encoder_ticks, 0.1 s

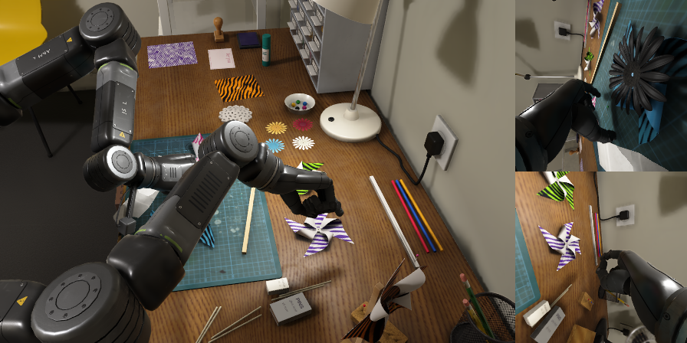R joints 128 26 -99 83 -123 74 -157, 729 -159 859, 28 -55 -79, 89 45 0, 0, tips 33 78 95, 29 110 121, 6 40 64, -10 38 59, -22 37 54. L joints 133 13 -110 118 62 -102 80, 525 83 771, 15 60 -78, -98 18 -5, 55, tips 15 1 124, 15 -94 126, 6 -43 75, -10 -40 66, -22 -40 60. Torso joints 78. Camera 520 -628 1454, 16 72 -68, 98 -22 0
3506,2345,920,2996,648,2888,266,0,33,78,95,29,110,121,6,40,64,-10,38,59,-22,37,54,3558,2194,792,3386,2748,889,2959,55,15,1,124,15,-94,126,6,-43,75,-10,-40,66,-22,-40,60,78

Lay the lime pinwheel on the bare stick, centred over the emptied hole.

3504,2344,921,2997,647,2890,267,0,33,78,95,29,109,122,6,40,65,-10,38,59,-22,37,55,3597,2195,791,3381,2780,907,2946,55,15,1,124,14,-95,126,6,-43,75,-10,-40,67,-21,-40,60,79
